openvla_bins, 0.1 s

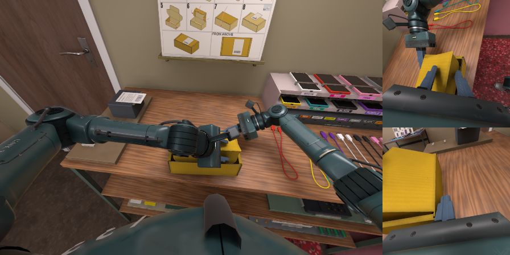R 135 24 631, -87 33 37, 3 -71 70, 0. L 106 73 487, 59 22 77, -3 97 -26, 44. Base. Head 8 45. Camera 519, 0 -71 -71

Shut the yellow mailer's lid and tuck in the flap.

128 128 128 128 128 128 1 127 129 128 128 128 128 99 128 128 128 128 128
